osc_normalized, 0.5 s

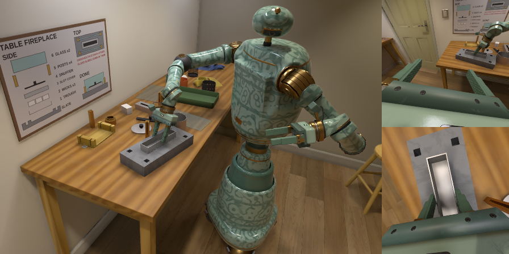R 580 22 86, 33 19 -93, 50 -86 0, 46. L 328 451 301, 87 -42 -26, -49 -82 -29, 110. Base. Camera 885 1047 761, -35 -79 -50, -92 38 6

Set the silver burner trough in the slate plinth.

[0.000, 0.003, -0.097, 0.000, 0.000, 0.000, 0.31, 0.000, 0.000, 0.000, 0.000, 0.000, 0.000, -1.00, 0.000, 0.000, 0.000]
